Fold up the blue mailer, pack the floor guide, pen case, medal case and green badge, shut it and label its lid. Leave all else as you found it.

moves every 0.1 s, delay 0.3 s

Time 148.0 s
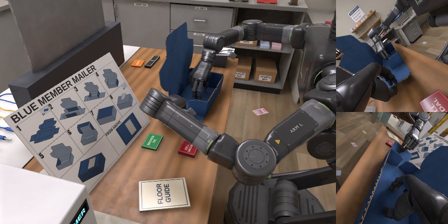C536 R536653497499600499442499418052t515513624i523580626m506580625r490540566l479539560e604609573 L508643435511597523459525412007t515465624i524444626m506442625r490460566l479461560e549618360

L510479523492500503500t500494498i499506498m500502499
L514468535488500505500t501482494i498510497m499504497r500500498l500500498
L515466537488500506500t502475491i497513496m499508495r500500497
R502515502 L515469536489500505500t503475490i496513495m499509494r500500497l501500497
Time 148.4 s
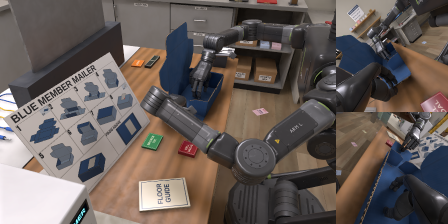C536 R536653497500600500442500418052t515513624i524580626m506581625r490540566l479539560e603609573 L509641437510597521459523412004t515466625i524446625m506447625r490460566l479461560e549618360

Ri500501500 L515472536491500504500t502478490i496514494r500500497
L516478537493500504500m500510494r500500497l501499498
L516484539494500504500i496515493r500500497l501500498e487485529
L516491537494500503500t502478491r500500497l500500498e489487528
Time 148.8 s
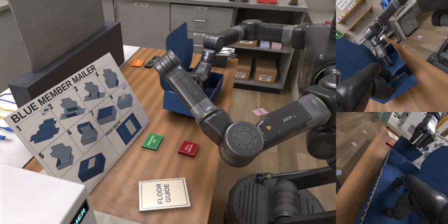C536 R536653497500600500442500418052t515513625i524580626m506581625r490540566l479539560e603609572 L515629450503600505458505409000t515460624i523448626m506448624r490460563l479461557e542611369

L514495534495500502500e491490527
Rt499502500 L506499517499500500500m497509495r500499497l500500498
L494501492504500498500
L488501477506500497500
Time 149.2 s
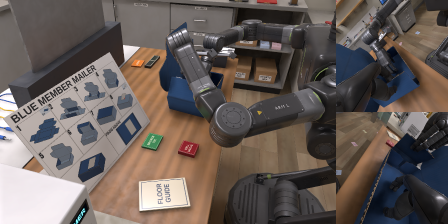C536 R536653497500600500442500418053t515513625i524580625m506581625r490540566l479539560e603609572 L521623464498600495458494409000t515461623i522449625m508448624r490460560l479460554e537605381

L490502483r499499498l500499499
hold
L498501500501500499500
Lr500498499l500499499
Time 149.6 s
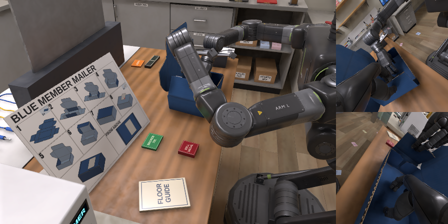C536 R536653497499600500442500418052t515513624i524581625m506581625r490540566l479539560e603609572 L521622462499600498458498409000t515461623i522449625m505448624r490459557l479460553e537605380

Ri500500499 L498501500
L497501498t502483494i499511495m500507496r500499500
L492503487502500499500t501494498i500504499m500503499r500501500
Ri500500501 L486503474504500498500t500501500i499500500m500499500l500501501
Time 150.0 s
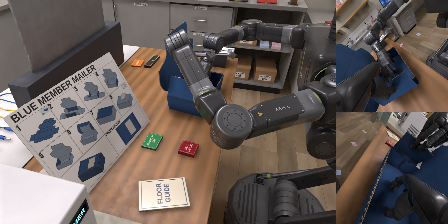C536 R536653497499600500442499418053t515513624i524581625m506581625r490540566l479539560e603609573 L520623462500600499458499409000t515461623i522449625m505448624r490457556l478459551e538605379

L484499468505500498500t500501500i499499500m500499500r500501500
Rt499501501m500499501 L484492470506500498500t500502500i499498500m500498500
L482485473508500496500t500502500i500497500m500498500
L479484472511500494500t500506500i500493500m500494500r500501502l501500501
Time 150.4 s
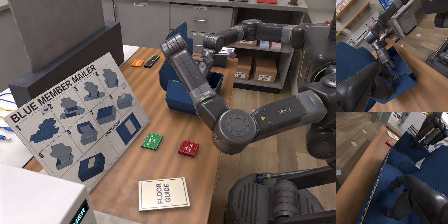C536 R536653497500600500442500418053t515513624i524581625m506581625r490540566l479539560e603609572 L517623455501600502458503409001t515462624i522447626m506446625r490458556l478459551e539607375

L476493464514500493500t500511500i501484500m500488500l500500503e509503483
L475509457515500493500t500510500i501486500m500488500r500501505l501501503e512509479
L481529463516500493500i501492499l501502504
L489544478515500493500l501502503
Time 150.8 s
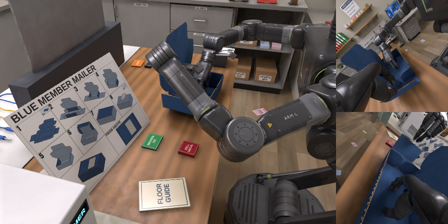C536 R536653497499600500442499418053t515513625i524581626m506580626r490540566l479539560e603609573 L510618444507599515458517411009t515467624i522442626m506442625r490459557l478459552e541607369

L497551496514500493500m501498501r500500502l501501503
Rt499503500m500501500 L502550509512500494500r500500502
L506543515509500496500r500500502
L507534516507500497500r500500502l500500501
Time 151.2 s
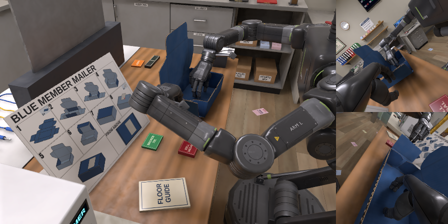C536 R536653497499600500442499418053t515512625i524581626m506580626r490540566l479539560e603609573 L504630432517592536461540417028t515475624i523431625m506432625r490460562l479462557e547614362

Rm500501500 L508522518505500498500r500500502e504513504
L508513521504500498500r500500502l500499501e502509504
Ri500499500 L508498520503500499500
L507489517503500498500r500500501
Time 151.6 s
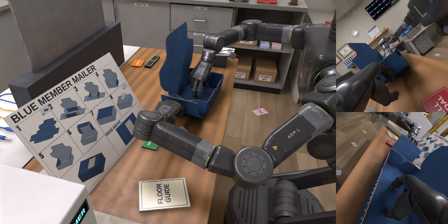C536 R536653497499600500442499418053t515513624i524581626m506580625r490540566l479539560e603609573 L506646437522585548464553423029t515475624i523431625m507431626r490460564l479462559e550626363

Rt499503501 L507482517
L507480518502500499500
Rt499504500i500499499 L509479521502500499500
L510479523503500499500
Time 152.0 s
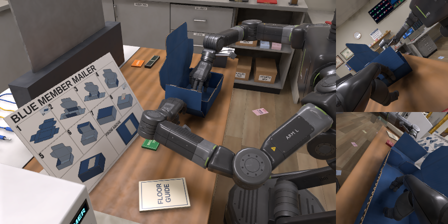C536 R536653497499600500442499418053t515513624i524581626m506580625r490540566l479539560e603609573 L509645445524582552466557425029t515475624i523431625m507431625r490460566l479461559e551628364

L510479525503500499500
L510481525502500499500m499499500
Rm500499500 L507488518i501499501
Ri500501501
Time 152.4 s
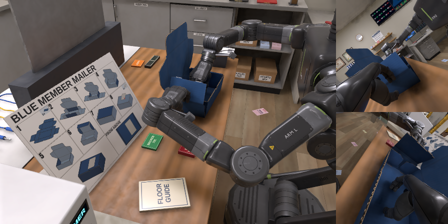C536 R536653497500600500442500418052t515513624i524580625m506581625r490540566l479539560e603609572 L513637453525580554466560427028t515475624i523432625m507432625r490460566l479461559e550628366

hold
Lm501500500
Li500498500
Rt499504501
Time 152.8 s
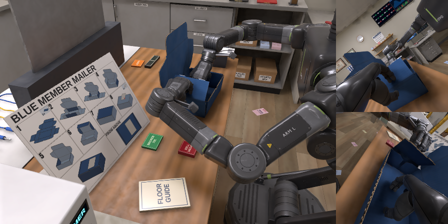C536 R536653497499600500442500418053t515513624i524580625m506581625r490540566l479539560e603609573 L516632458526579555467561428029t515475624i524432625m506431625r490460566l479461559e548628368

hold
L500502500
hold
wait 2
L502499508e498498502
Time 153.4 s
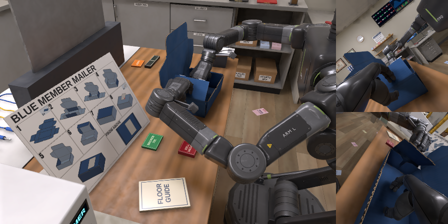C536 R536653497500600500442500418052t515514625i524580626m506580625r490540566l479539560e603609573 L516633458526579555467561428029t515475624i524431625m507431625r490460566l479461559e548628368

Rt499503500 L504497514e497497504
L506497516497501502500
L507500513493500504500i501500500
L507503510488500505500
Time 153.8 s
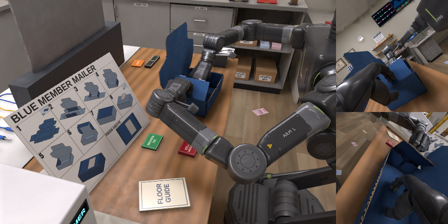C536 R536653497500600500442500418052t515513625i524580626m506580625r490540566l479539560e603609572 L516633458526579555467561428029t515475624i524431625m507431625r490460566l479461559e548628368

Ri500500499 L505506507485500506500
L504508506483500507500
L505511505482500508500i499500500
L504513503482500508500m500499501
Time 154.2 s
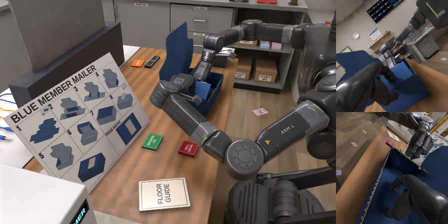C536 R536653497500600500442500418052t515513624i524580626m506580625r490540566l479539560e603609573 L519633463522585548464553423029t515475624i524431625m506432625r490460566l479461559e546625370

Ri500500501 L503515501482500508500
L501516499482500508500
Rm500500501 L500517498483500508500
L499516498488500505500m500502500e496492505
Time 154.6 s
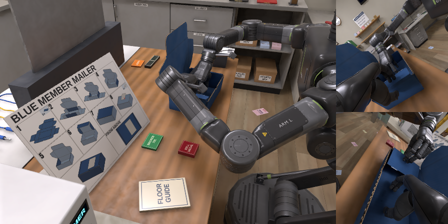C536 R536653497500600500442500418052t515514624i524580625m506580625r490540566l479539560e603609572 L520637464513596527460529413030t515475624i524431625m506430625r490460566l479461559e543619372

L499513500492500503500i500502500m500503500
L499513499493500503500i500504500
Rt499502501 L499517499491500504500
L498519499490500503500m499504499
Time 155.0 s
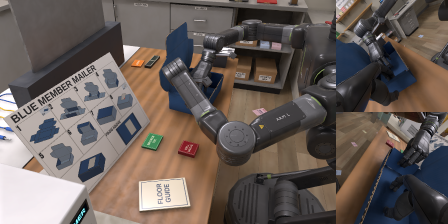C536 R536653497499600500442499418052t515514624i524580626m506580625r490540566l479539560e603609572 L521643463503600506458507410032t515475624i524429626m506428626r490460566l479461559e541615375

Rt499501501m500500499 L498520498491500502500i500504499
L498520497492500501500m500503499r499499506
L498519497493500500500
Rt500499500 Li499501500r500501511
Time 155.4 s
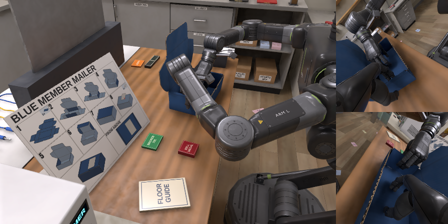C536 R536653497499600500442499418051t515515624i524580626m506581626r490540566l479539560e603609573 L520644464496600497458496410029t515475624i524431626m506431626r490460560l479461559e540613377

Rm500500501 L498514496m500499500r500501512
L498507495500499495500i499500500r500501513
Rt501499501 L498500495503499494500m500498500r500500513
Rt501499501 L497497495504500494500i500499500m500499500r500499512
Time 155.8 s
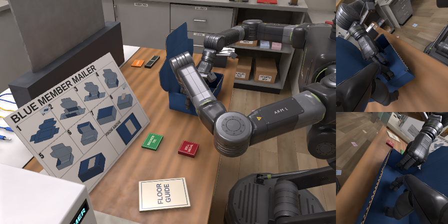C536 R536653497499600500442499418050t514515624i524580626m506581625r490540566l479539560e603609572 L520645464491599491458488410027t515475624i524433625m506433625r490459558l478461559e539612379

Rt501499501 L498496496504500495500
L498498498r500499506
Ri500501500m500501500 Lr500498504
L499502501500500498500i500502500r500499501
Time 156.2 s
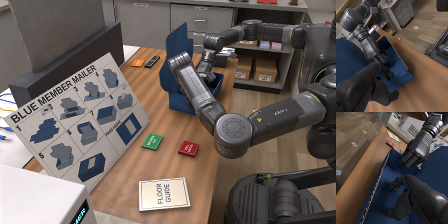C536 R536653497499600500443499418051t515514624i524580626m506580625r490540566l479539560e603609572 L520644463495600494458493410029t515475624i523431625m506431625r490460568l479461559e539612378

L499502501
Rm500501500 Lr500500499
L499501501502500498500t500496501i500501500r500500497
L499501501507500496500t500491501r500500496
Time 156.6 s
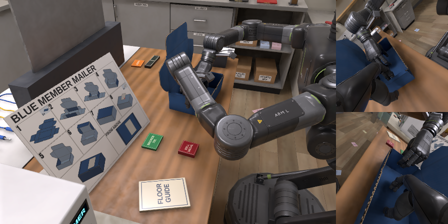C536 R536653497499600500443499418052t515513624i524580626m506580625r490540566l479539560e603609572 L520643463497600496458495410030t515475624i523430626m506430625r490459571l479461559e540613377

Rm500501500 L499500500510500495500t501494499i500505499m500504499
L499500499511499494500t502486495i499510497m500509497r500500497l500500498
Ri499501499 L499500499509500496500t503478490i498516495m499514495r500500497
L499500500505500498500t502478490i498514495m499512495r500500497l501500497
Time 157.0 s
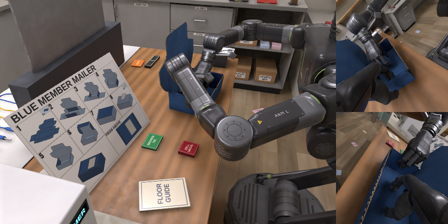C536 R536653497499600500443499418052t515513624i524580626m506580625r490540566l479539560e603609572 L520643463500600500457500409026t515472625i523431626m506431625r490459568l479461559e540614377

Lt502480491i499513496m500511496r500500497
Ri500500501 Li499510497r500500497l501499498
Ri501499501 Lt502481492i499511497r500500497l500500498
Lt502479491i498512497m499509497r500500497l500500498
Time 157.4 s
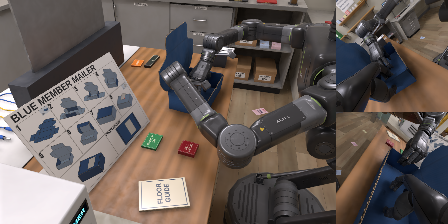C536 R536653497500600500443500418053t515513624i523581625m506581625r490540566l479539560e603609572 L520643463505599512458513410004t516460621i522441623m506440622r490459564l479461557e542617374

Lm499510497r500500497l500500498
Rt499501500 Lt502477490i498513496m499511497r500500497l500499498
Rm500499500 Lt502476489i499514495m499511495l500499498
Lm499512495r500499498l500499498
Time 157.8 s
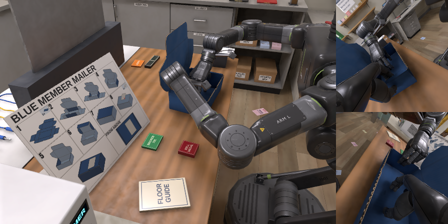C536 R536653497499600500443500418053t516512624i524581625m506581625r490540566l479539560e603609572 L520643463505599512458513410003t516460621i523442624m507441623r490460561l479460555e542617374

Rt499502500
Ri500499500
Lt502474488r499499499l500499499
Rt499503501
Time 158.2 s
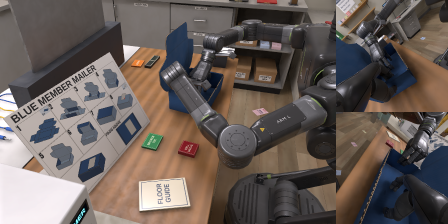C536 R536653497499600500442499418054t516512624i524581625m506581625r490540566l479539560e603609572 L520643463505599512458513410003t516461622i524443625m506442624r490459558l479459552e542617374

L500501501
Rt498503501 L500505501r500499499
Rt498503501i500498500 L500510501
Rt499503501 L500515500499500500500
L500520500497500500500t501476489
L499525500495500501500t502476488i496514494m500512494e500503500
Ri500501500 L499527500494500501500
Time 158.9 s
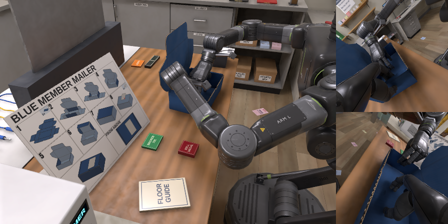C536 R536653497499600500442499418052t515513624i524580625m506580625r490540566l479539560e603609572 L520643463505599513458514410003t516461622i525443625m506443624r490458556l478458551e542618374

L499527499
Rt502501500
L499525498496500498500
Rt502501500
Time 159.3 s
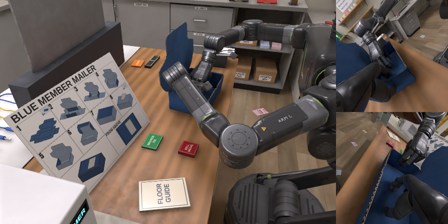C536 R537653497499600500442500418050t513514625i524579625m506580625r490540566l479539560e603609572 L520644463502599510458510410003t516461622i523443625m507442624r490457555l478458550e542617374

hold
Rt503501501 Lt502481493i498511496m498509497r500500501
L499525498t501485495i499509497m498507498
Rt503500501 L499526498495500497500t501489497i499507498m499505499
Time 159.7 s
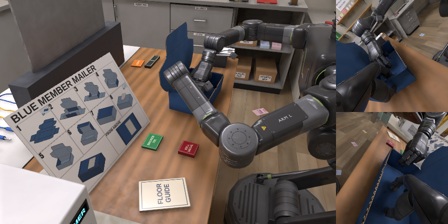C536 R537653497499600500443499418051t514514624i524580625m506580625r490540566l479539560e603609572 L520645464501600509458509410003t516461622i523443625m507443623r490457555l478458550e542617374

Rt503500501 L498526498494500498500t501490497i499506498m500504498
L498526497t500491498i499504499m500503499
Rt504500501 Lt500492498m500502499
Rt504499501 Lt500493498
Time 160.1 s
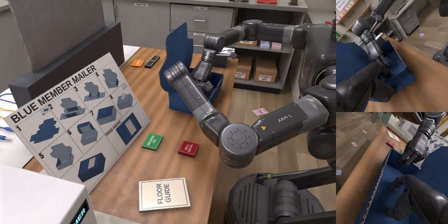C536 R536653497499600500443499418051t514514624i524580625m506580625r490540566l479539560e603609572 L520645464500600509457508410004t516463623i523443625m506443624r490457554l478458550e542617374

Lt500493498i500503499
Lt500494498m500501500
Lt500495499i500502500r500500502
Rt504498501 Lt500498500i500501500r500500501
Lt500501500i499500500m500500499
L498524496i499498500m500498500r500500501
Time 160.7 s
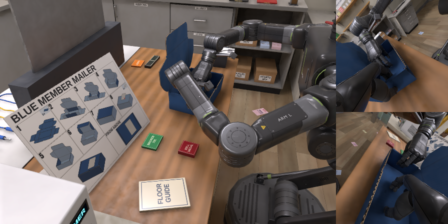C536 R536653497499600500443499418051t514515624i524580625m506580625r490540566l479539560e603609572 L520645464498600508457506410006t516464624i523443625m507443624r490457553l478458550e541617374

L498524495t500501499i500497500m500497500
Lt500501500i500496500m500496501r500500501
Rt503497501 Lt500505500i500493500m500494501r500500503l500501501
Lt499510500i500490500m500491501r500502509l501503503
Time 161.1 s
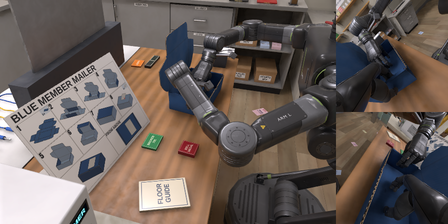C536 R536653497499600500443499418050t515515624i524580625m506580625r490540566l479539560e603609572 L520646464498600508457506410009t516467624i523442625m507442624r490457551l478458550e541617374

Rt503496501 Lt499510500i501492500m500492501r499502514l500501504
Lt499505500i501495500r499501517l501502505
Ll501501505
Lr499498518
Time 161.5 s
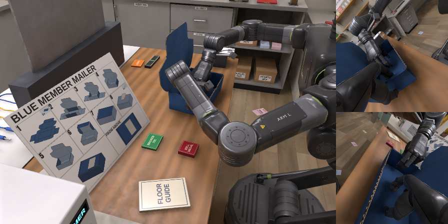C536 R536653497499600500443499418050t515515624i524580625m506580625r490540566l479539560e603609572 L520646464498600507457506410025t515474624i523434625m507434625r491458552l478460552e541617375

Rt504497501 L499525497m500499500r499498517l500499503
L499521498494499495500r499498516l501500502
L500517500493500495500r500496515
L500510502491500496500r500496514l501500501
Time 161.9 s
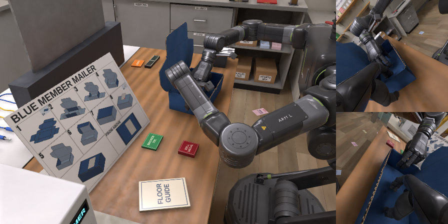C536 R536653497499600500443499418052t514513624i524580625m506580625r490540566l479539560e603609572 L520645463497600509457507410031t515477624i524430625m507431625r490460560l478461558e542617374

L501502504491500497500
Rt503499500 L501494505491500498500
Rt501505500i500497500m500498500r500500499l500500499 L502489504492501499500r499496509
Rt500509499i500495499m500496499r500500497l500500497 L501490502
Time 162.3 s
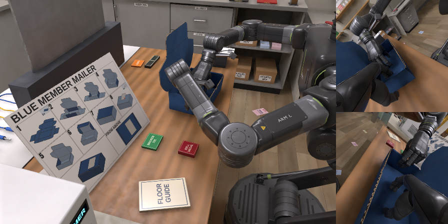C536 R536653497499600500443500418053t515512625i524580625m506580625r490540566l479539560e603609572 L520644462498600505459503409031t515477624i524430625m507430625r490460569l479461560e541616374

Rl501500497 Lr500501495
Rt499506500i499498500m500499500r500500497 Lr501503491
Rt499504500r500500497l501501498 L500501501499500500500
Rt499502501i500502501m500502501
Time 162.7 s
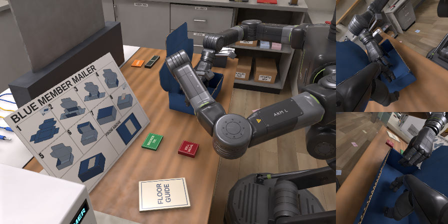C536 R536653497500600500443500418048t516514624i524578625m506577625r490540564l479539558e603609573 L520640463498600497458497409031t515477624i524430625m507430625r489456578l479461560e539612378

Rt500501500r500501498l500501499 Lr500500498
R502514501i500504500m500502500r500501500 L499499500t500506500i500493500m500494500r500500498
R501512501r500501501l500500501 L499496499t500510500i500489500m500490500r500500498
R501509501t500500501m500502500r500500502l500499502 L499493499r500500498
